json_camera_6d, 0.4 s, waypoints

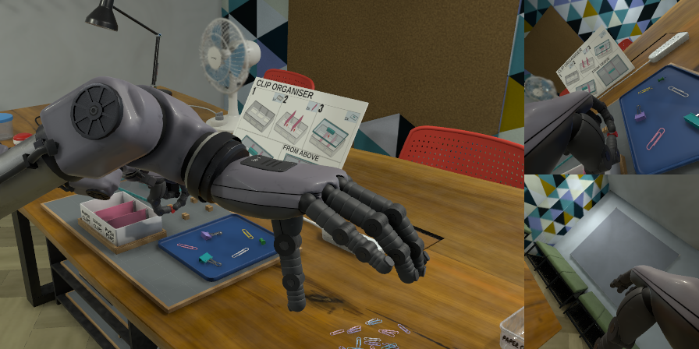R 76 90 465, 45 89 -1, 78 -40 -49, 96, tips 15 -12 123, 26 105 124, 5 106 125, -16 106 122, -40 102 103. L -196 79 1174, 4 86 51, -62 42 -66, 0, tips 16 -37 108, 22 -55 110, 5 -44 63, -12 -43 56, -28 -39 52. Base. Camera 589, 0 -93 -37
{"right": {"position": [0.076, 0.090, 0.465], "rotation": [0.440, -0.212, 0.873, 0.777, -0.397, -0.488], "gripper": 0.096, "thumb": [0.015, -0.012, 0.123], "index": [0.026, 0.105, 0.124], "middle": [0.005, 0.106, 0.125], "ring": [-0.016, 0.106, 0.122], "little": [-0.040, 0.102, 0.103]}, "left": {"position": [-0.196, 0.079, 1.174], "rotation": [0.783, 0.292, -0.550, -0.621, 0.421, -0.661], "gripper": 0.000, "thumb": [0.016, -0.037, 0.108], "index": [0.022, -0.055, 0.110], "middle": [0.005, -0.044, 0.063], "ring": [-0.012, -0.043, 0.056], "little": [-0.028, -0.039, 0.052]}, "base": [0.000, 0.000, 0.000]}

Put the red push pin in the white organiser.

{"right": {"position": [0.076, 0.089, 0.466], "rotation": [0.441, -0.211, 0.873, 0.777, -0.398, -0.488], "gripper": 0.096, "thumb": [0.015, -0.012, 0.123], "index": [0.026, 0.105, 0.124], "middle": [0.005, 0.106, 0.125], "ring": [-0.016, 0.106, 0.122], "little": [-0.040, 0.102, 0.103]}, "left": {"position": [-0.255, 0.075, 1.186], "rotation": [0.590, 0.384, -0.710, -0.798, 0.409, -0.443], "gripper": 0.000, "thumb": [0.016, -0.040, 0.107], "index": [0.022, -0.050, 0.107], "middle": [0.005, -0.044, 0.063], "ring": [-0.012, -0.042, 0.056], "little": [-0.027, -0.039, 0.052]}, "base": [0.000, 0.000, 0.000]}
